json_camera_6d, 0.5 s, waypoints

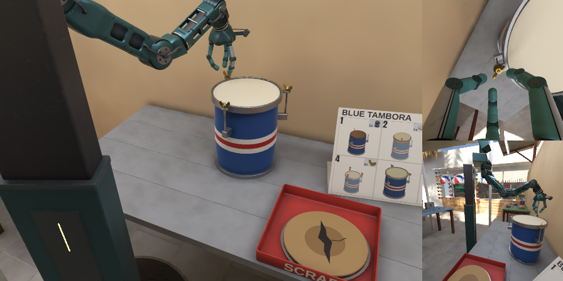R 44 -284 1304, 4 83 56, -37 53 -76, 37, tips 0 -21 153, 33 19 156, -18 10 152. Base. Camera 831, -4 -83 -55
{"arm": {"position": [0.044, -0.284, 1.304], "rotation": [0.928, 0.177, -0.327, -0.370, 0.529, -0.764], "gripper": 0.037, "thumb": [0.000, -0.021, 0.153], "index": [0.033, 0.019, 0.156], "middle": [-0.018, 0.010, 0.152]}, "base": [0.000, 0.000, 0.000]}

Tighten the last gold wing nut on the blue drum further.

{"arm": {"position": [0.044, -0.286, 1.305], "rotation": [0.928, 0.176, -0.328, -0.370, 0.528, -0.765], "gripper": 0.026, "thumb": [0.000, -0.021, 0.153], "index": [0.018, 0.011, 0.152], "middle": [-0.018, 0.010, 0.152]}, "base": [0.000, 0.000, 0.002]}
